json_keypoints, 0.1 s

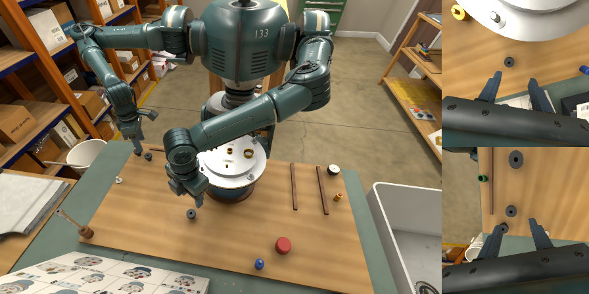R 303 -335 125, 1 1 -100, 95 33 1, 49. L 506 -80 158, 0 1 -100, 53 85 1, 49. Base. Camera 774 51 676, -67 -12 -74, -16 99 -1
{"right": {"points": [302.4, -335.6, 245.5, 270.3, -346.1, 125.2, 335.8, -323.6, 125.7]}, "left": {"points": [505.9, -80.6, 278.4, 524.4, -50.6, 158.6, 487.5, -109.2, 158.2]}, "base": [0.0, 0.0, 0.000]}

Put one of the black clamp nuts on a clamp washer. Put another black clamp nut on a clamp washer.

{"right": {"points": [283.6, -372.7, 222.3, 253.3, -388.1, 102.1, 316.1, -358.9, 102.5]}, "left": {"points": [506.0, -94.3, 233.4, 525.1, -64.5, 113.6, 489.1, -123.7, 113.2]}}
